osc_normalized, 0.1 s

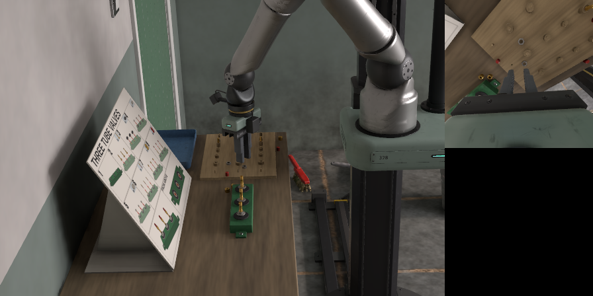R 76 -375 53, 1 0 -100, -83 56 -1, 20. Base. Camera 1824 -294 893, -90 -7 -42, -5 100 -6

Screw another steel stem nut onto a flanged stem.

[-0.025, 0.001, -0.007, 0.003, 0.004, 0.052, 0.64, 0.000, 0.000, 0.000]
